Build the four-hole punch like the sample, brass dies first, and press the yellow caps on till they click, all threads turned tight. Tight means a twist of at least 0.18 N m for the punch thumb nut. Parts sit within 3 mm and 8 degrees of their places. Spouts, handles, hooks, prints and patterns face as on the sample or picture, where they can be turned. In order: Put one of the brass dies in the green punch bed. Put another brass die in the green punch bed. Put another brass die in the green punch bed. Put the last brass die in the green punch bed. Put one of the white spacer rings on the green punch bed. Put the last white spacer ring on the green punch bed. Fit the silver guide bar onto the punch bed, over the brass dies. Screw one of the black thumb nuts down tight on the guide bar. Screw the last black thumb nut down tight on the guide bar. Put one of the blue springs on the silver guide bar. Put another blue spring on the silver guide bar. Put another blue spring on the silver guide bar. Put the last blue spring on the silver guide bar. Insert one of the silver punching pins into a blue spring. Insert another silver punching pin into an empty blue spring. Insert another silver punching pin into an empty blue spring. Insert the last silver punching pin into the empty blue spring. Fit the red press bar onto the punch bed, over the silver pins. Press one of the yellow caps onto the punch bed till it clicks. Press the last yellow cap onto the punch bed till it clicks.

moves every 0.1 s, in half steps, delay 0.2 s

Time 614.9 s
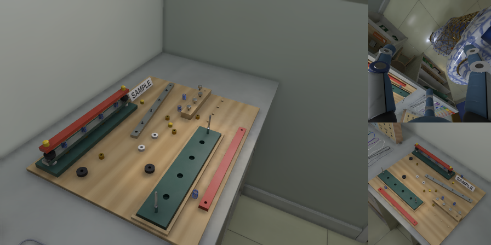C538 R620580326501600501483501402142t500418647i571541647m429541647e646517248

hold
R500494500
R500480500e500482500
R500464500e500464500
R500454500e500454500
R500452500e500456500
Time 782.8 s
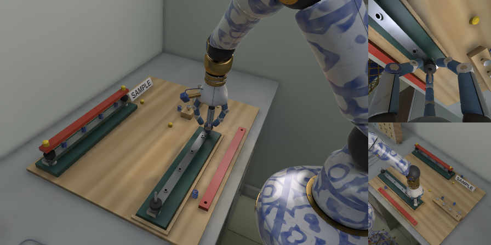C538 R525629409501600501491499600033t500476646i522512646m479513646e542513349

R500500500500376500500
R500500500500376500500
R500500500500376500500
R500500500500376500500
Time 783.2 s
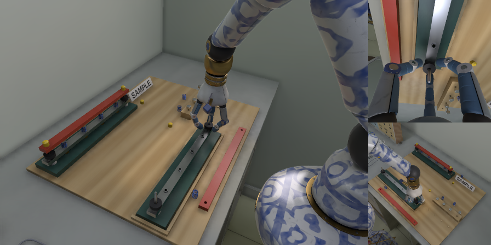C538 R525629409501600501416500555034t500475646i522512646m479513646e548510355

R500498500500376500500
R500498500500374500500e523494519
R500500500500374500500
R500500500500376500500
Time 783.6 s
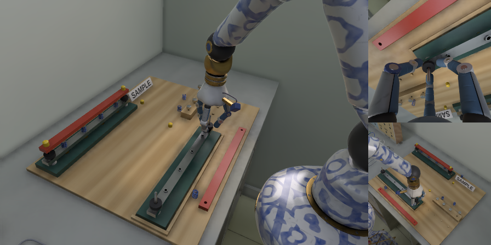C538 R525629409500600501405501469034t500475646i522512646m479513646e554508359

R502500501500376500500
R502498501500376500500
R500500500500384500500
R500500500500426500500
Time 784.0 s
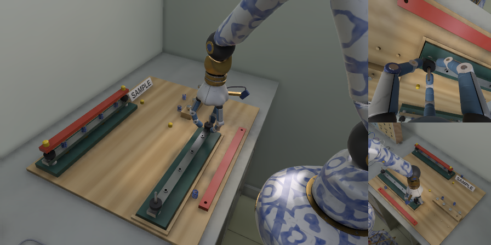C538 R525629409500600500465500406034t500475646i522512646m479513646e559507364

R500500500500470500500
hold
hold
R502498501500506500500t500502500i498500500m502499500
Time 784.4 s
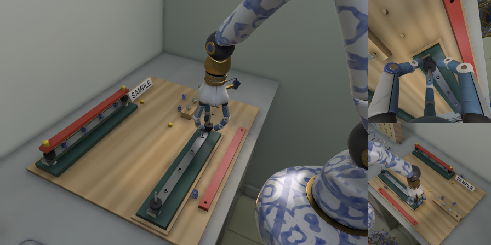C538 R525629409500600500509500400034t500475646i522512646m479513646e561507366

R503498499500514500500t500504500i496499500m504498500
R501500498500534500500
R500500500500558500500t500504500i497498500m504498500e486502486
R500500500500588500500t500499500i497498500m504497500
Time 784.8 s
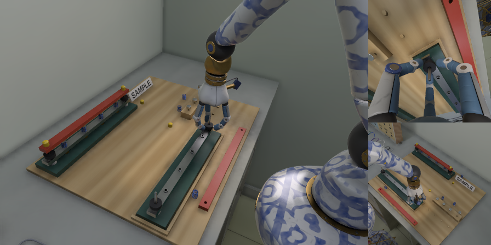C538 R525629409500600500502500400029t500478646i520512646m481511646e560507365

R500500500500610500500i497498500m499500500
R500500500500622500500i496498500m499500500
R500500500500624500500t500503499i498499499m503498498e473506477
R498500499500624500500t500507498i493497496m509494496
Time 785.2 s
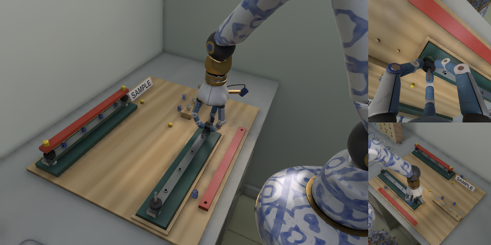C538 R525629409500600500440500420026t500477646i517509647m482511647e556507361

R498500499500624500500t500510496i488494493m514491493
R500500500500626500500t500510496i487494493m515491493
R500500500498626499500i487495494m514492493
R500500500498624499500e467512475
